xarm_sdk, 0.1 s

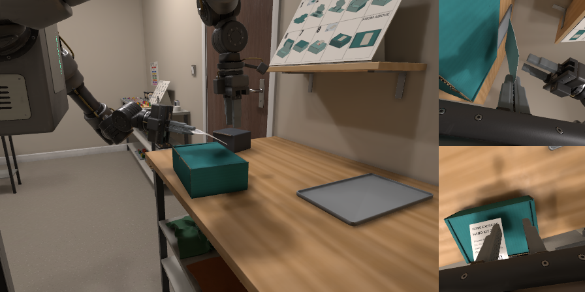R 532 -88 178, 7 -1 -100, -8 -100 0, 36. L 438 -8 148, 71 -69 -14, 18 -1 98, 0. Base. Camera 200 -706 297, 41 87 -26, 90 -43 0
right.set_servo_cartesian([532.3, -87.9, 178.1, 180.0, -3.8, -4.5])
right.set_gripper_position(277)
left.set_servo_cartesian([437.9, -7.8, 148.4, 97.9, 6.6, 46.8])
left.set_gripper_position(2)
base.move(0.0, 0.0, 0.0)

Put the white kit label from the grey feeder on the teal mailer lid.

right.set_servo_cartesian([532.2, -88.0, 177.8, 180.0, -3.8, -4.5])
left.set_servo_cartesian([433.4, -30.1, 146.5, 98.0, 6.5, 45.7])
left.set_gripper_position(1)
